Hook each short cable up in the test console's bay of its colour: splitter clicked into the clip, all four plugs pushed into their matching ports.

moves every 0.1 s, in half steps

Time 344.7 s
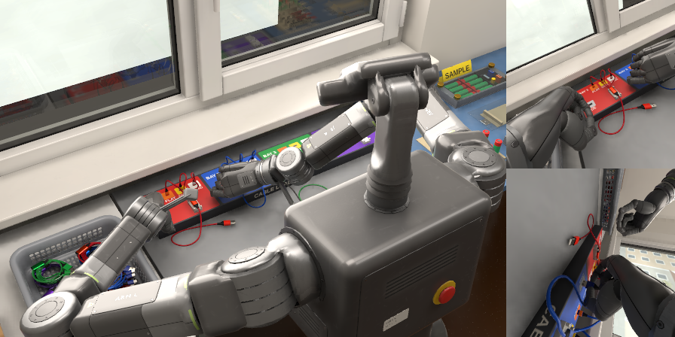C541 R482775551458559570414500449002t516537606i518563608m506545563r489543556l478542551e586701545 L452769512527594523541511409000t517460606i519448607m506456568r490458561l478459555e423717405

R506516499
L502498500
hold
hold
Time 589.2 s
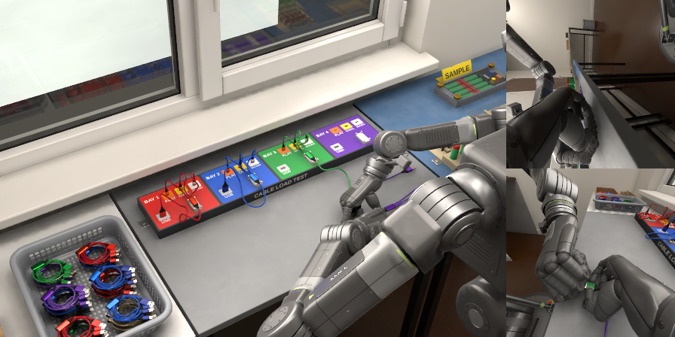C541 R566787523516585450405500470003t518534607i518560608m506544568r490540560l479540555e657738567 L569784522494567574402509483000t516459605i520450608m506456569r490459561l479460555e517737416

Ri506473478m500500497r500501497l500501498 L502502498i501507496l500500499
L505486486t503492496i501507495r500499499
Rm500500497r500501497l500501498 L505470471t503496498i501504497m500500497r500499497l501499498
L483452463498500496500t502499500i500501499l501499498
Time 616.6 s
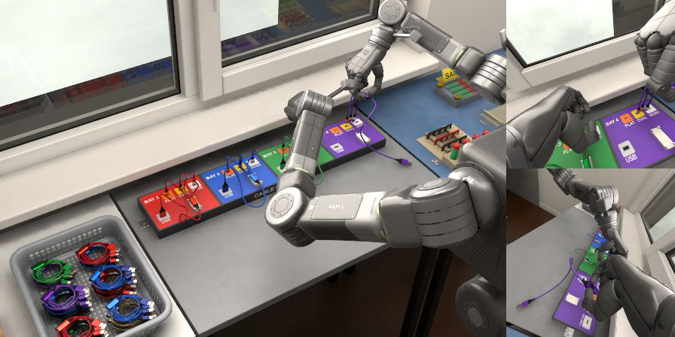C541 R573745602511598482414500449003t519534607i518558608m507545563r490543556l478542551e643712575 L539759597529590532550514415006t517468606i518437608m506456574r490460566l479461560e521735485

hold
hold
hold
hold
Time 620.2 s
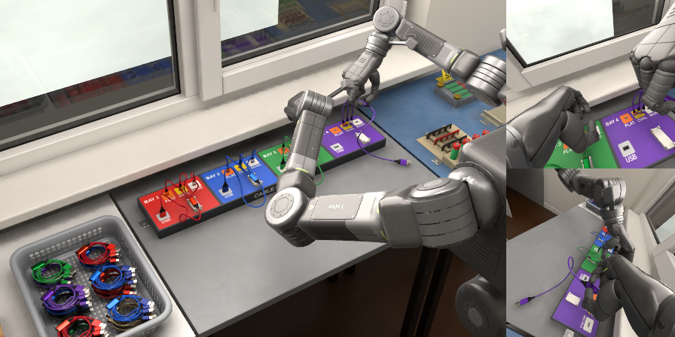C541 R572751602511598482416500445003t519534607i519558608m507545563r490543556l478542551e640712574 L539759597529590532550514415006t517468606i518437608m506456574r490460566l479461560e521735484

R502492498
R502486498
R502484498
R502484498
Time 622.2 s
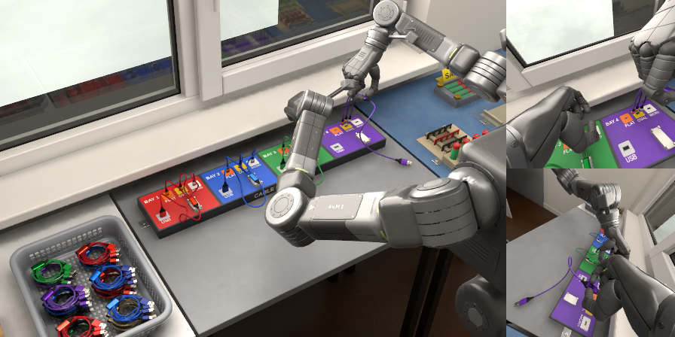C541 R572747603511598482416500445003t519534607i519558608m507545563r490543556l478542551e638709574 L539759597529590532550514415006t517468606i518437608m506456574r490460566l479461560e521735484

R502504498
R502504498
R502504498
R502506496
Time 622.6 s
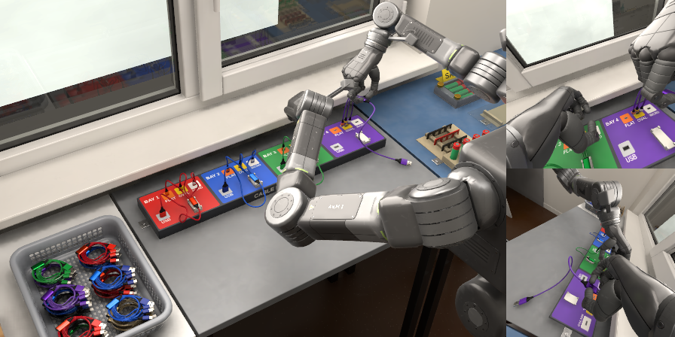C541 R572749603511598482416500445003t519534607i519558608m507545563r490543556l478542551e638710574 L539759597529590532550514415006t517468606i518437608m506456574r490460566l479461560e521735484

R502510496
R502508498
R502504498
hold
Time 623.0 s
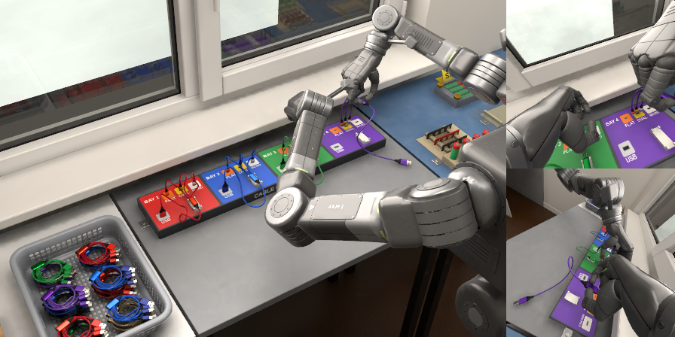C541 R572750603511598482416500445003t519534607i519558608m507545563r490543556l478542551e638711573 L539759597529590532550514415006t517468606i518437608m506456574r490460566l479461560e521735484

hold
hold
hold
hold
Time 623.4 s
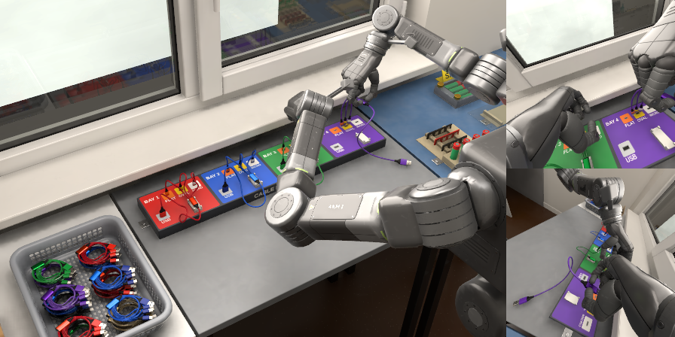C541 R572750603511598482416500445003t519534607i519558608m507545563r490543556l478542551e638711573 L539759597529590532550514415006t517468606i518437608m506456574r490460566l479461560e521735484

R505508493507500505500
R509518489513500511500
R513528487515500515500
R513528489515502515500
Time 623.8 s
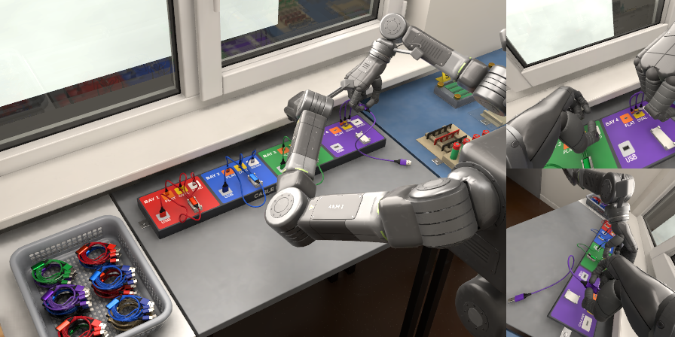C541 R573755601504600491416499445003t519534607i519558607m507545563r490543556l478542551e646719574 L539759597529590532550514415006t517468606i518437608m506456574r490460566l479461560e521735484

R511532489515500513500
R509534489515500511500
R509538491515500509500
R510540495515500509500t500509495i501494497
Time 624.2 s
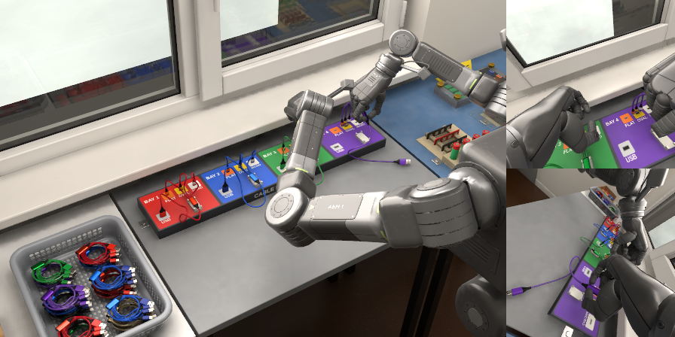C541 R575763600497600502416499446003t518533608i520556606m507545563r490543556l478542551e655729572 L539759597529590532550514415006t517468606i518437608m506456574r490460566l479461560e521735485

R506538495513500509500
R504536498511500507500
R502534500509500505500
R500532502506500503500
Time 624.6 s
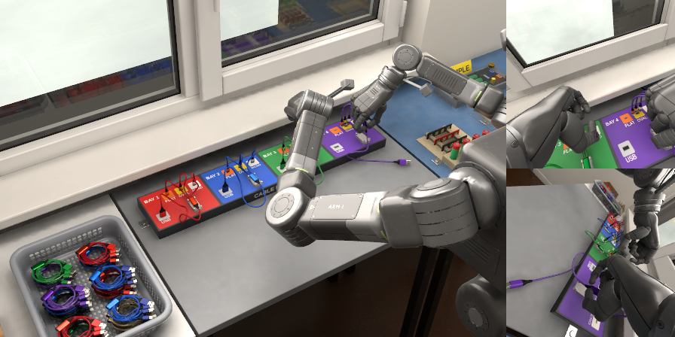C541 R575771601492599510416499445003t517533608i520556606m507545563r490543556l478542551e659735570 L539759597529590532550514415006t517468606i518437608m506456574r490460566l479461560e521735485

R498528502t501508495i500496499
R496522502498500498500t501505496i499499500
R498512502i499499501m500500501
Rr500499501l500499501
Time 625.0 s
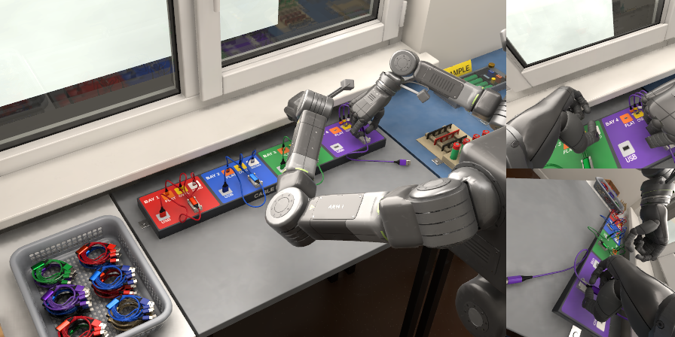C541 R574775601493599509416499445002t518534607i519557607m507545563r490543556l478542551e658736569 L539759597529590532550514415006t517468606i518437608m506456574r490460566l479461560e521735485

Rt500504498m500499502
Ri501497499
hold
hold
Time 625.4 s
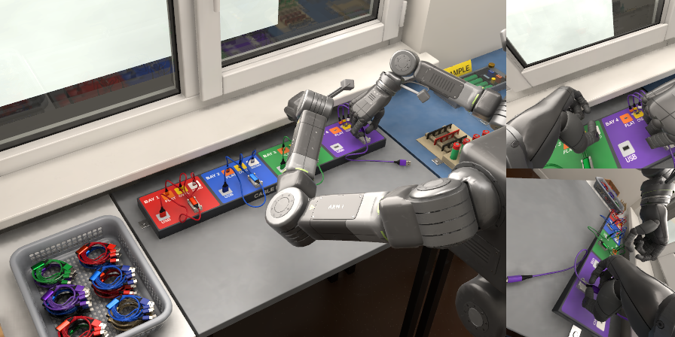C541 R574775601493599509416499445001t518535606i519557608m507544565r490542557l478541552e658736569 L539759597529590532550514415006t517468606i518437608m506456574r490460566l479461560e521735485

hold
hold
hold
hold
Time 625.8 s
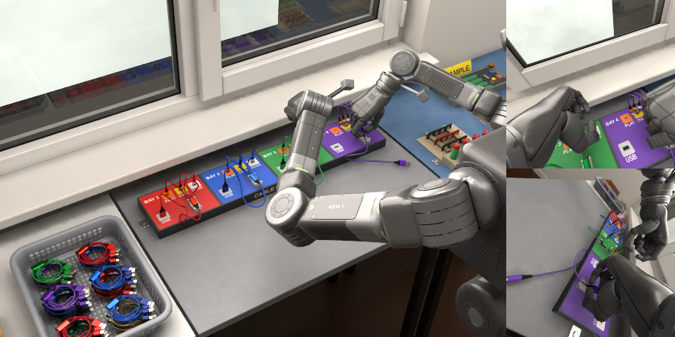C541 R574775601493599509416499445001t519535606i519557608m507544565r490542557l478541552e658736569 L539759597529590532550514415006t517468606i518437608m506456574r490460566l479461560e521735485

hold
hold
hold
hold
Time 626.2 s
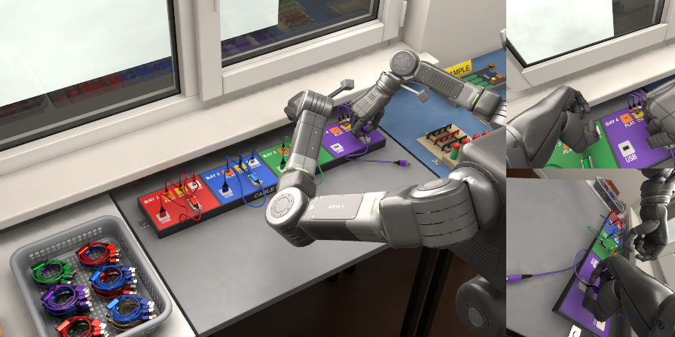C541 R574775601493599509416499445001t519535606i519557608m507544565r490542557l478541552e658736569 L539759597529590532550514415006t517468606i518437608m506456574r490460566l479461560e521735485

hold
hold
Ri500496498r500500501l501500501
hold
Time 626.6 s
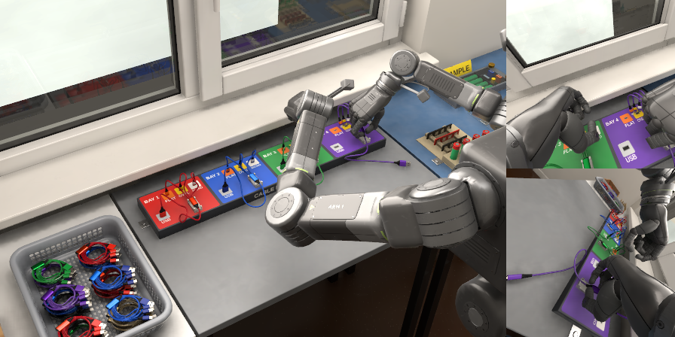C541 R574775601493599509416499445001t518535606i519557608m507544565r490542558l478541553e658736569 L539759597529590532550514415006t517468606i518437608m506456574r490460566l479461560e521735485

hold
hold
hold
hold
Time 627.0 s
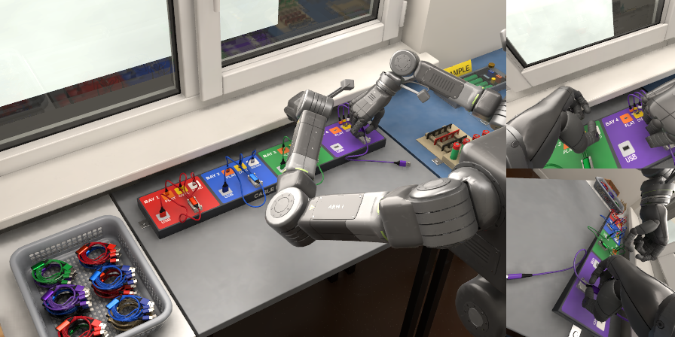C541 R574775601493599509416499445001t518535606i519557608m507544565r490542558l479541553e658736569 L539759597529590532550514415006t517468606i518437608m506456574r490460566l479461560e521735485

hold
hold
hold
hold
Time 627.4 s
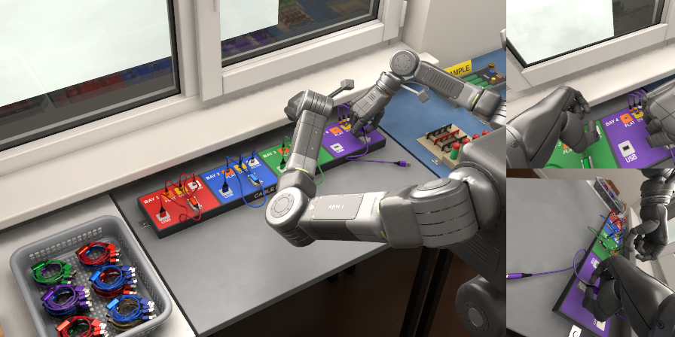C541 R574775601493599509416499445001t518535606i519557608m507544565r490542558l479541553e658736569 L539759597529590532550514415006t517468606i518437608m506456574r490460566l479461560e521735485

hold
hold
hold
R503498494500502500500
